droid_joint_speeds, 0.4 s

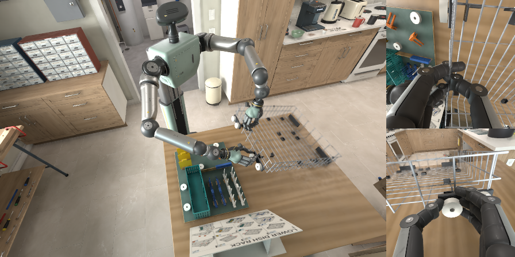R joints 55 47 -70 76 -15 15 149, 753 -174 161, 63 69 -35, 75 -67 3, 26, tips 0 -20 145, 23 15 146, 0 23 146, -23 22 147. L joints 98 5 -104 58 -66 23 22, 656 -43 208, 2 -32 -95, 59 77 -24, 0, tips 0 -5 140, 23 14 136, 0 -13 149, -23 4 144. Torso joints 837. Base. Camera 914 -732 1014, -49 45 -75, 75 66 -10

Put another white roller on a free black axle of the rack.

[0.01, -0.05, 0.00, -0.05, -0.01, -0.01, -0.01, 0.82, 0.000, -0.008, 0.001, 0.000, 0.005, 0.003, 0.000, 0.005, 0.002, 0.000, 0.004, 0.002, 0.00, 0.00, 0.00, 0.01, 0.00, 0.00, 0.00, 1.00, 0.000, -0.002, 0.000, 0.000, 0.000, 0.000, 0.000, 0.003, -0.001, 0.000, -0.004, 0.003, 0.000, 0.000, 0.000, 0.000]
